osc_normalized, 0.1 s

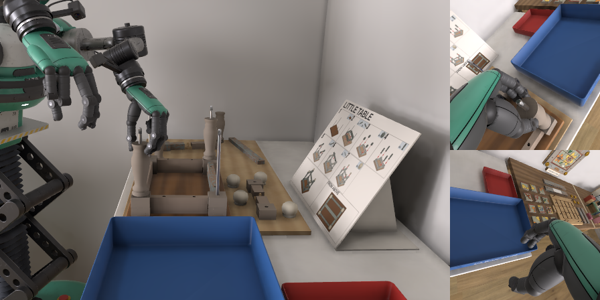R 539 -439 306, -1 0 -100, 94 -34 -1, 60, tips 15 9 124, 23 84 126, 6 84 125, -10 40 66, -22 39 60. L 549 -194 192, -8 -21 -97, -98 17 4, 26, tips 16 -23 126, 21 -65 125, 4 -62 126, -10 -40 66, -22 -39 60. Base. Camera 951 -1060 459, -23 93 -27, 97 25 4

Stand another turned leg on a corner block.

[0.000, 0.000, 0.000, 0.000, 0.000, 0.000, -0.26, 0.000, 0.000, 0.000, 0.000, 0.000, 0.000, 0.000, 0.000, 0.000, 0.000, 0.000, 0.000, 0.000, 0.000, 0.000, 0.000, 0.000, -0.004, 0.000, 0.000, 0.000, 0.78, 0.000, 0.000, 0.000, 0.000, 0.000, 0.000, 0.000, 0.000, 0.000, 0.000, 0.000, 0.000, 0.000, 0.000, 0.000, 0.000, 0.000, 0.000]
